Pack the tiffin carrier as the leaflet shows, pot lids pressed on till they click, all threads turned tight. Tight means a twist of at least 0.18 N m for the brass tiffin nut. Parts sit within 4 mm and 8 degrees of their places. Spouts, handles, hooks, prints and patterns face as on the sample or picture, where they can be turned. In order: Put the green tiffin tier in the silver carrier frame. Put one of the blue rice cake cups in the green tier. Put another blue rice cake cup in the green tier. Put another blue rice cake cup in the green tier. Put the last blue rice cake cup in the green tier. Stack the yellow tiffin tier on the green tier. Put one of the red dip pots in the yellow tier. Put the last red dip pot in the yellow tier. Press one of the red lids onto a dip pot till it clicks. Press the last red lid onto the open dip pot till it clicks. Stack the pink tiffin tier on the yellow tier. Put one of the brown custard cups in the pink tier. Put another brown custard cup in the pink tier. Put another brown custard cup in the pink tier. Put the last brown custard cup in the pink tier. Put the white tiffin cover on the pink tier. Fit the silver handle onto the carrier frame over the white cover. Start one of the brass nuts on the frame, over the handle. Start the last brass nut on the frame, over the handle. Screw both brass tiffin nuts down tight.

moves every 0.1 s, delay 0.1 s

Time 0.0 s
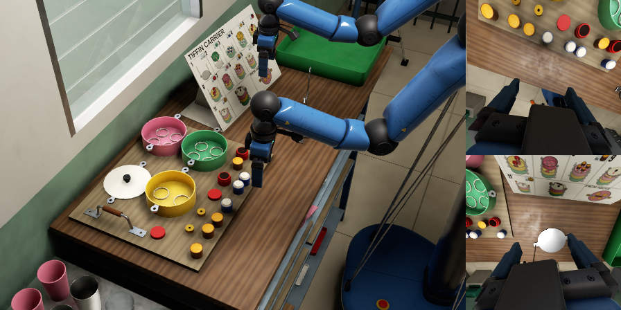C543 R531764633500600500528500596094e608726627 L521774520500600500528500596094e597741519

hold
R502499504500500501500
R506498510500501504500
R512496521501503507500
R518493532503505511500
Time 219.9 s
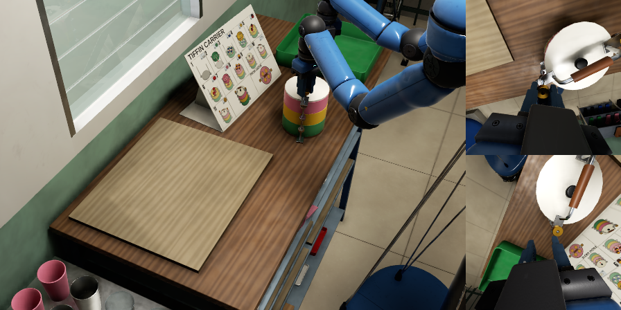C543 R578766653499600497404498472034e639725604 L560771607500600500581500558025e591733536

R489505496502482499500
R489506496502482500500
R488507496501484501500
R489509497501490501500
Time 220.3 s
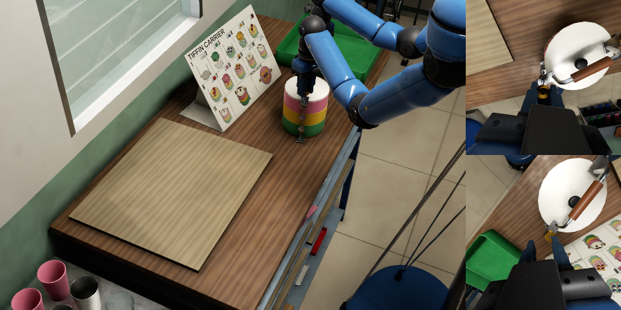C543 R574768652501600499414500450034e636723604 L560771607500600500581500558025e591733536

R492510497501496500500
R495507498500499500500
hold
hold
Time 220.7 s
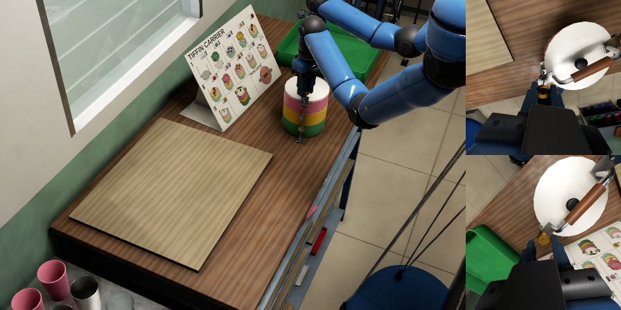C543 R570772651500600500419500441034e634721603 L560771607500600500581500558025e591733536

R501499500
hold
hold
L500501500
L500502500
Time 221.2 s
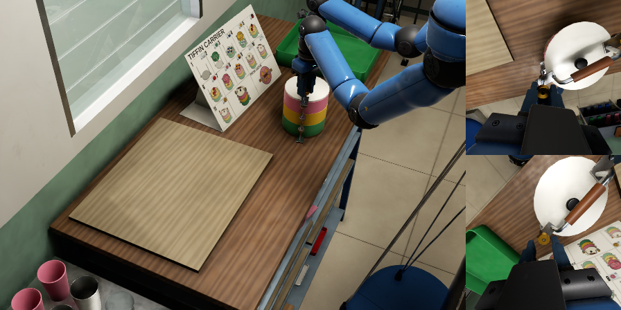C543 R570772651500600500419500442034e634721603 L560771607500600500581500558025e591733536

L500504500
L500505500
L501505500
L501505500
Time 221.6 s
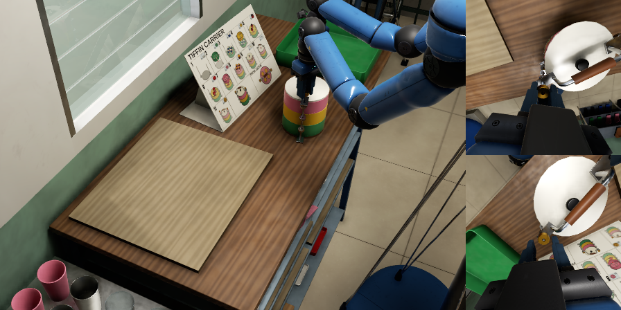C543 R570772651500600500419500442034e634721603 L560773607500600500581500558025e591733536

L500505499
L500505499
L500505500
L500505500
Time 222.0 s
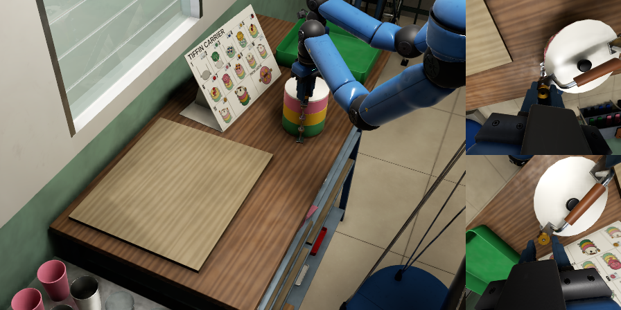C543 R570772651500600500419500442034e634721603 L560775607500600500581500558025e591734535

L500505500
L500504500
L500504500
L500504500
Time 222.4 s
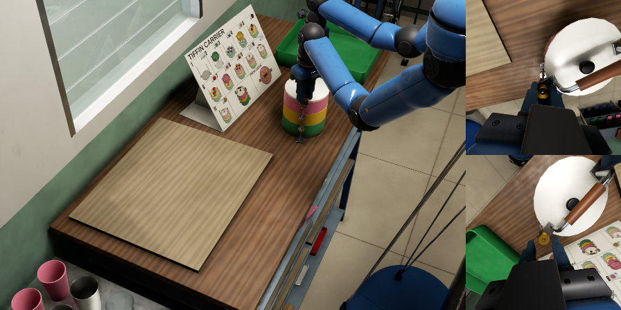C543 R570772651500600500419500442034e634721603 L560777607500600500581500558025e591734535

L501503500
hold
hold
L500500501
hold
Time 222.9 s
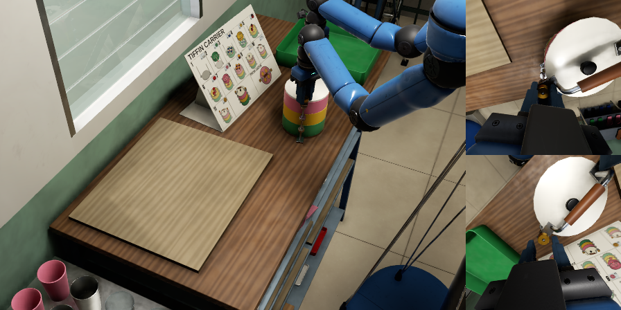C543 R570772651500600500419500442034e634721603 L560778607500600500581500559025e591734535

hold
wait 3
R500501500 L501500501500503500505
R500502500 L501500501500509500500
R500504499 L501500501500525500500
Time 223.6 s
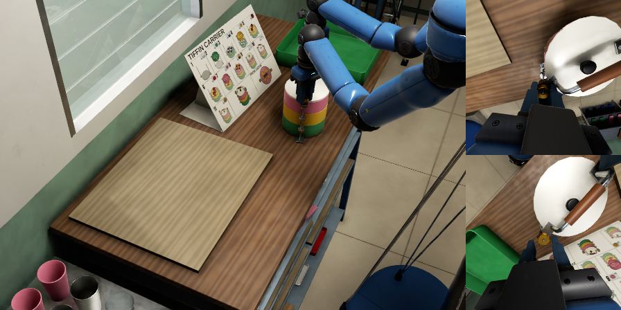C543 R570772651500600500419500442034e634721603 L560778607500600500583500556025e591734535

R501505499 L501500501500542500500
R501507500 L501500501500551500500
R500509501 L500500500500554500500
R500509501 L500500500500555500500
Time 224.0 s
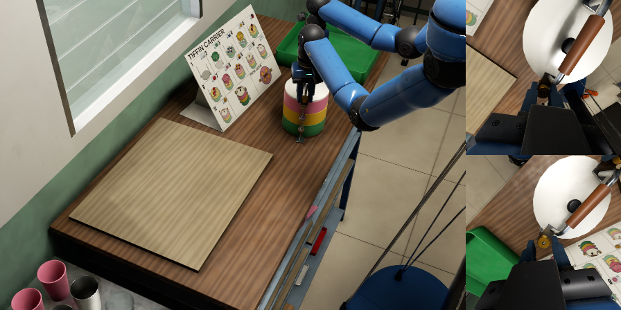C543 R570775650500600500419500442034e634722603 L561778607500600500600500494025e591734535

R500507500 L500500501500554500500
R500505500 L499500501500553501500
R500503500 L499500501500549500510
L499500501500527500505
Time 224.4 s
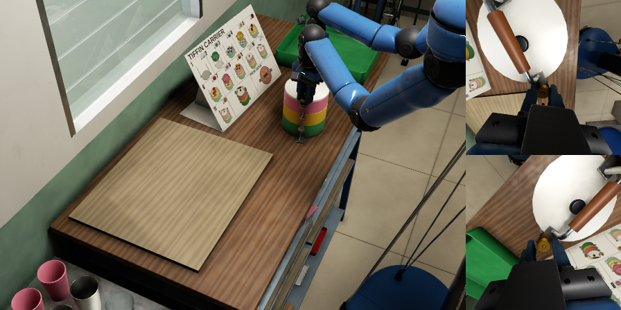C543 R570778650500600500419500442034e634722603 L561778607500600500564500423025e591734535

L499500501500501501500
L499500501500476501500
R499501500 L499500501501458500500
L499500500500450500500
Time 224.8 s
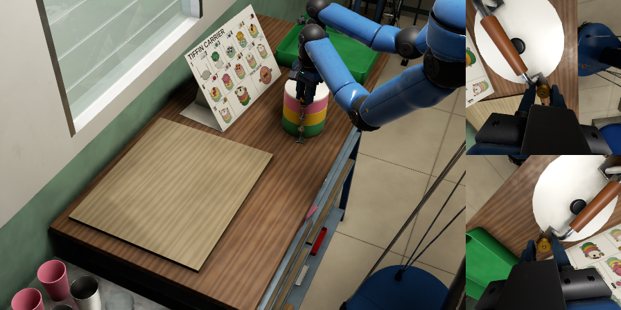C543 R570778651500600500419500442034e634722603 L561778607500600500572500430030e592734535

L500500500500447500500
L501499500500446500500
L501499499500445500500
L500500500500446500500
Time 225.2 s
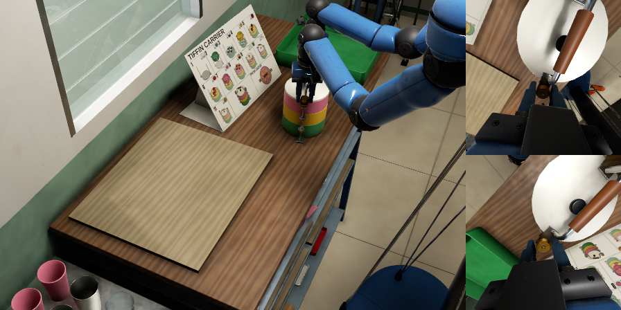C543 R570778650500600500419500442034e634722603 L561778607500600500600500505030e591734535

R500500500500500500486 L500501500500452500491
R500500500500503500500 L500500500500473500500
R500500500500509500500 L500499500500498500500
R500499500500525500500 L501499500500524500500
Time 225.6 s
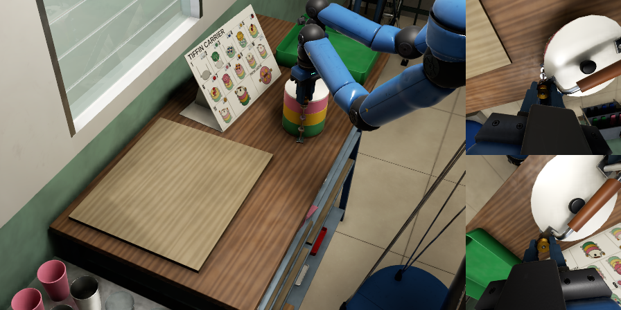C543 R570778651500600500417500445025e634722603 L560778607500600499583500556025e591734535

R500499500500542500500 L501499500500542500500
R500499500500550500495 L500499500500551500495
R500499500500553500500 L500499500500554500500
R500499500500554500500 L500499500500554500500
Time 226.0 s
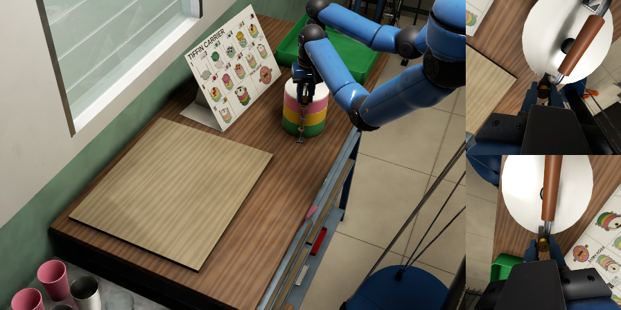C543 R570778651500600500400500495025e634722603 L561778607500600500600500505025e591734535

R500499500500554500500 L499499500500554500500
R500499500500554500500 L499499500500554500500
R500499500500549500510 L499499500500549500510
R500499500500527500505 L499499501500527500505
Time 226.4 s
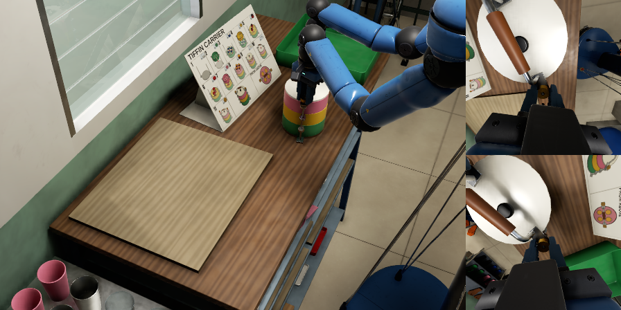C543 R570778650500600500436500577024e634722603 L561778607500600500564500423025e592734535

R500499500500502500500 L498499501500501500500
R499499500500477500500 L499499501500476500500
R500500500500458500500 L499499501500458500500
R500501500500449500500 L500501500500449500500
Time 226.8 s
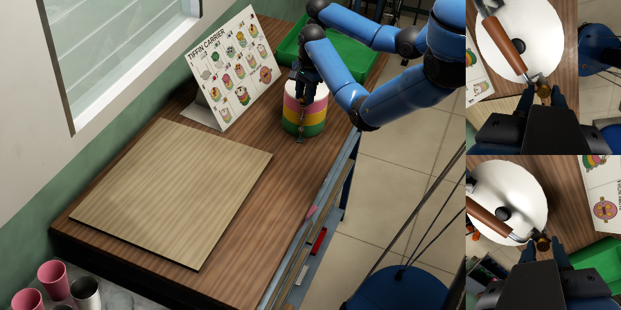C543 R570778651500600500429500570030e634722603 L561778607500600500571500430030e591734535

R500500500500446500500 L500500499500446500500
R500500500500446500500 L500500499500446500500
R501500499500446500500 L500500500500446500500
R501500499500446500500 L500500500500446500500
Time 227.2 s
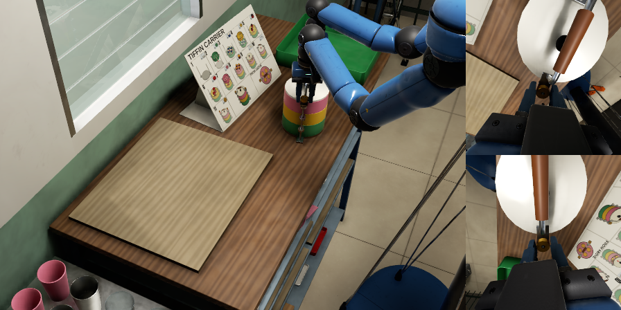C543 R570778651500600500400500495029e634722603 L560778607500600500600500505030e591734535

R500500500500452500491 L500499500500452500491
R500500500500473500500 L500500500500473500500
R500500500500498500500 L500500500500498500500
R500500500500524500500 L501500500500523500500
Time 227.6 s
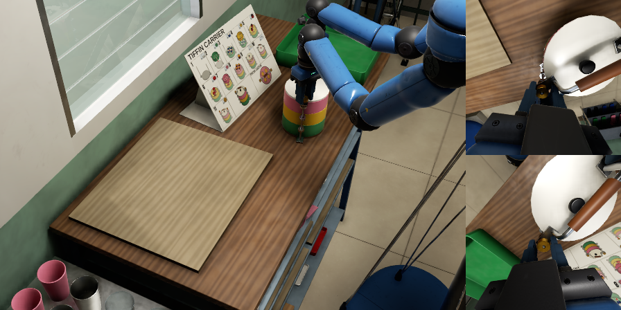C543 R570778650500600500417500445029e634722603 L560778607500600500583501555029e591734535

R500500500500542500500 L501500500500542499500
R500499500500550500500 L501500500500551499500
R500499500500553500495 L501500500500554500495
R500499500500555500500 L500500500500555500500
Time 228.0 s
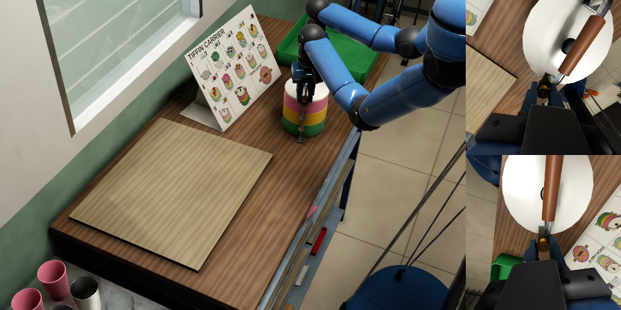C543 R570778650500600500400500505025e634722603 L561778607500600499600500495025e591734535

R500499500500555500500 L500499500500555500500
R500499500500553500500 L499499500500553500500
R500499500500548500510 L499499500500548500510
R500499500500527500505 L499499501500527500505
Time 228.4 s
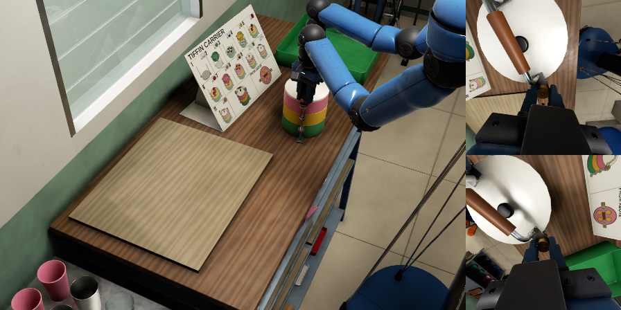C543 R570778650500600500436500577024e634722603 L561778607500600500564500423025e592734535

R500499500500502500500 L499499501500502500500
R500499500500477500500 L499499501500476500500
R500500500500458500500 L500500500500458500500
R500501500500449500500 L500500500500449500500
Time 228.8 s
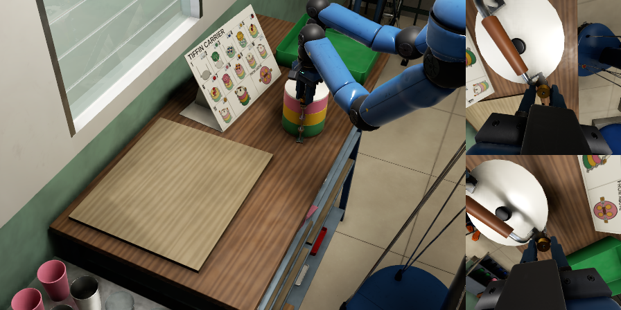C543 R570778650500600500428500570029e634722603 L561778607500600500572500430030e591734535

R500500500500447500500 L500500500500446500500
R500500500500446500500 L500500499500446500500
R500500500500446500500 L500500499500446500500
R500500500500447500500 L500500500500447500500
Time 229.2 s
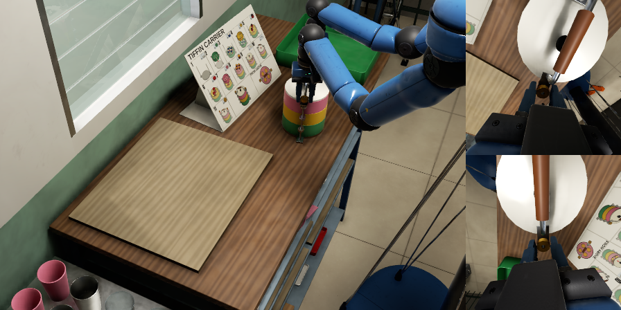C543 R570778651500600500400500506029e634722603 L561778607500600500600500494030e591734535

R500500500500451500500 L500500500500451500500
R500500500500470500500 L500500500500470500500
R500499500500489500500 L500500500500490500500
hold
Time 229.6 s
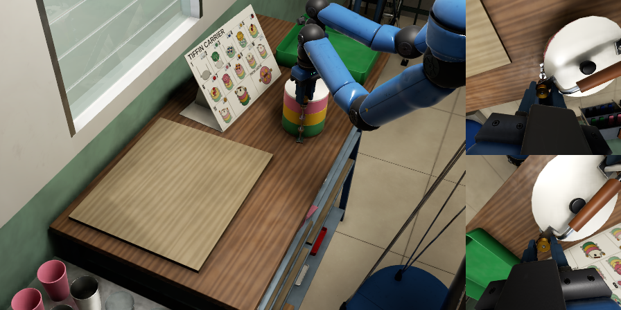C543 R570778651500600500419500442029e634722603 L560778607500600499581500558030e591734535

hold
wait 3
L501499499
hold
hold
